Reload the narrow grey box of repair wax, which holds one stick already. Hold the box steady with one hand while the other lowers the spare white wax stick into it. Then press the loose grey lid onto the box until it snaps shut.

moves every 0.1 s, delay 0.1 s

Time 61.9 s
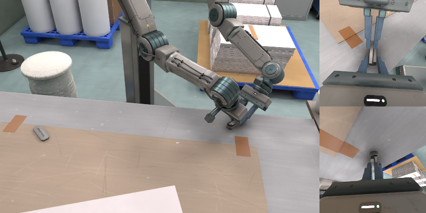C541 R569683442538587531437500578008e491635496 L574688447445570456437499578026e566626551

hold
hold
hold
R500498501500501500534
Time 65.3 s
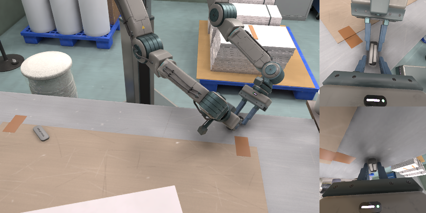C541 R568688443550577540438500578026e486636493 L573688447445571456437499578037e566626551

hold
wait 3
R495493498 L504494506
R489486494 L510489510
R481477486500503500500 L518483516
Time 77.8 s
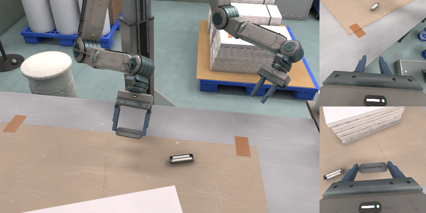C541 R476666407485569429402496517087e425651511 L592673462444571456438499578037e572634562

R567511487503486500500
R565514487503486500500
R562516488502486500500
R552517490502488500500
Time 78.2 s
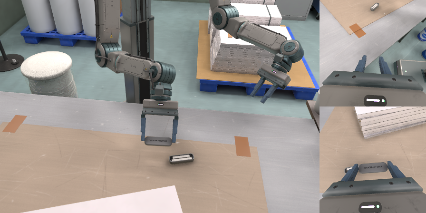C541 R500671402497572430400495499087e447653509 L592673462444571456438499578037e572634562

R542518492501490500500
R528516495501493500500
R517514498501495500500
R508509499
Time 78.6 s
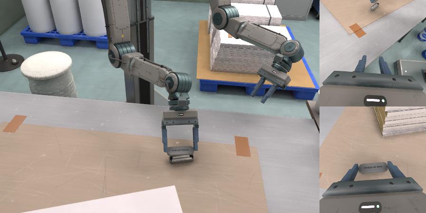C541 R516677399505573432401494486087e459652508 L592673462444571456438499578037e572634562

R503506501
hold
hold
hold
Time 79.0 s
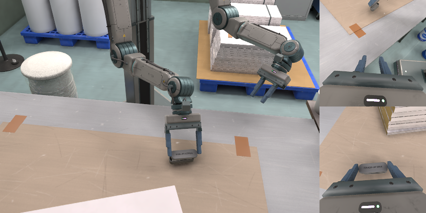C541 R519680398507574433401494484087e461651507 L591673462444571456438499578037e572634562

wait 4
R498502500
R497505499
R497506499
R499505500
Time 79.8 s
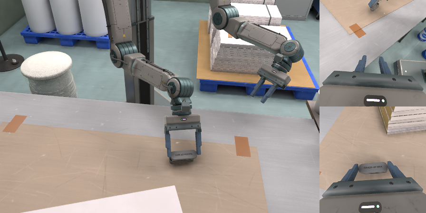C541 R518681398507574433401494484087e460651507 L592673462444571456438499578037e572634562

R499503502
R498501503
R496499504
R496498504499499500500
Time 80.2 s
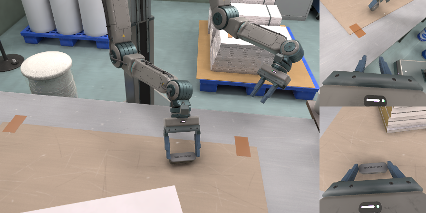C541 R518683398507574433401494484087e460652508 L592673462444571456438499578037e572634562

R497498504497499499500
R498499503494500498500
R498500503490500496500
R498501503487500495500
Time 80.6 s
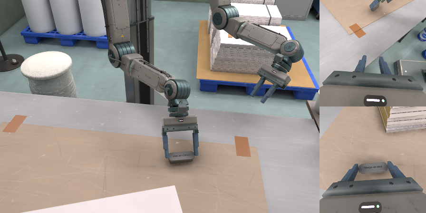C541 R516683399508571430401495484087e458653510 L591673462444571456438499578037e572634562

R499501503488500495500
R499502503490500495500
R500504502
R500508501
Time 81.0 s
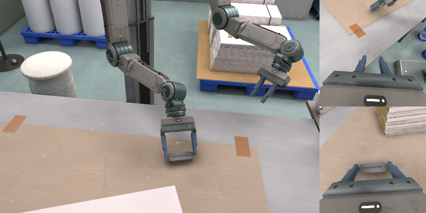C541 R516684400512561421401498484087e455655515 L591673462444571456438499578037e572634562

R500512501
R500518501
R500522501
R499525501 L501501499500500500500
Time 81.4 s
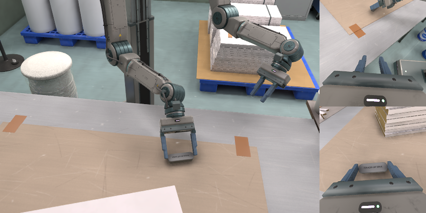C541 R516685400513557419401499484087e455655516 L591673462444571456438500578037e572634562

R499526501
hold
hold
L500501496
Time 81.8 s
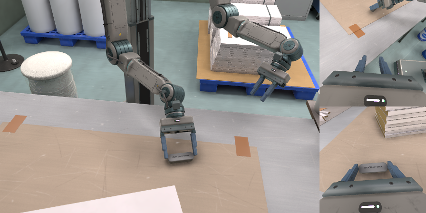C541 R516685400513554417401499484087e455655516 L591673463444570456438500578037e572633562

L500501496
R499525501
R499519501
R499511501
R499502501
R499493501
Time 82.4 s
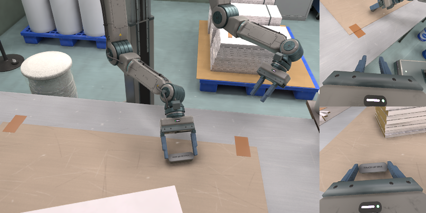C541 R516685400513555418401499484087e455655516 L591673463444570456438500578037e572634561

R499488501
R499485501 L499498502
R499486502
R499490502
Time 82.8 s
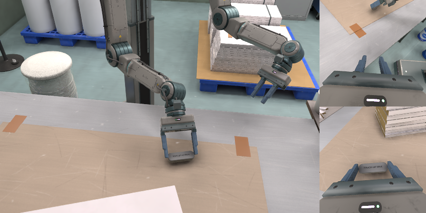C541 R516683399512559420401499484087e454655516 L592674461444571456438499578037e572634562

hold
hold
hold
hold
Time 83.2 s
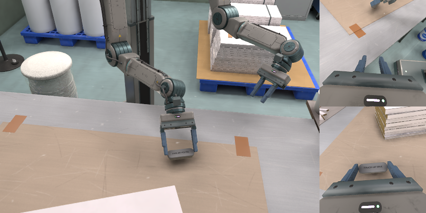C541 R516680400512559420401499484087e454655516 L591673462444571456438500578037e572634562

hold
R500503502
R500508501
R500510501
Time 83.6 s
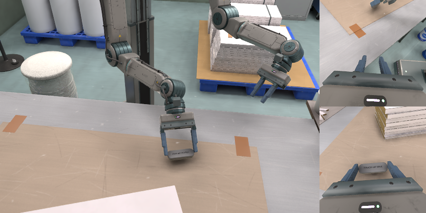C541 R516681400512559420401499484087e454655516 L591673462444571456438500578037e572634562

R500508501
R500505501
R500503501
hold
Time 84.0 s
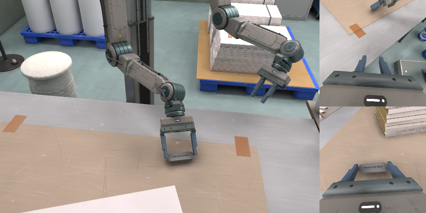C541 R516684400512559420401499484087e454655516 L592673462444571456438500578037e572634562

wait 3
R500499501500500500514
hold
hold
R500499501
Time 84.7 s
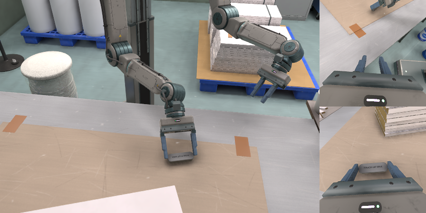C541 R516685400512559420401499484095e454655516 L592673462444571456438500578037e572634562

hold
hold
R499490503
R499480507
R498469515
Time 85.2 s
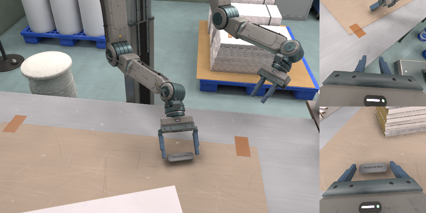C541 R516683400512559420401499484101e454655516 L592673462444571456438500578037e572634562

R497464522
R496464528
R495468529
R496476524
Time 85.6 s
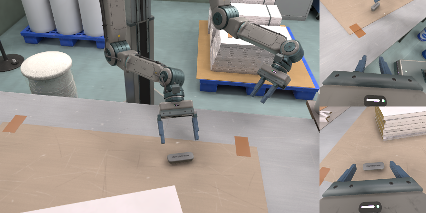C541 R515672407513559420401499484101e452657520 L592673462444571456438500578037e572634562

R497483517
R498489511
R499493507
hold
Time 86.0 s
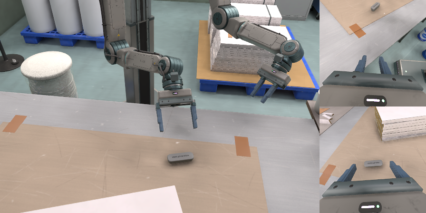C541 R514666413512559420401499484101e451658524 L592673462444571456438500578037e572634562

hold
hold
hold
hold
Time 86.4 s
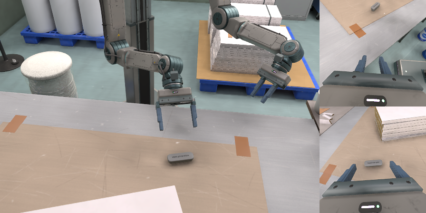C541 R514666414512559420401499484101e451658525 L592673462444571456438500578037e572634562

hold
hold
hold
hold
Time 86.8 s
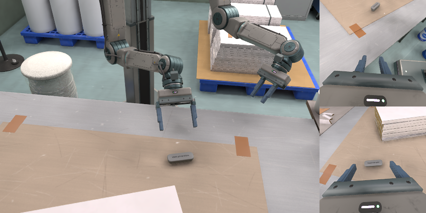C541 R514666414512559420401499484101e451658525 L592673462444571456438500578037e572634562

done
